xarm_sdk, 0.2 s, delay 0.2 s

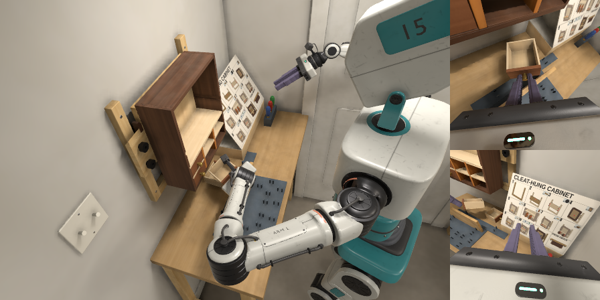R 567 -305 309, 66 54 -53, 63 -77 0, 24. L 498 144 152, 50 -39 -77, -21 -92 33, 15. Base. Camera 13 678 1040, 49 -51 -70, -79 -60 -11
right.set_servo_cartesian([567.0, -305.2, 308.8, 179.8, -58.0, 39.4])
right.set_gripper_position(159)
left.set_servo_cartesian([498.1, 144.1, 151.6, 156.9, -32.8, 0.2])
left.set_gripper_position(97)
base.move(0.0, 0.0, 0.0)

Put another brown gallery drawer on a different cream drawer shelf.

right.set_servo_cartesian([567.0, -305.3, 308.7, 179.9, -58.0, 39.4])
left.set_servo_cartesian([473.2, 74.4, 208.2, 161.4, -34.2, 14.9])
left.set_gripper_position(0)
base.move(0.1, 0.0, 0.0)
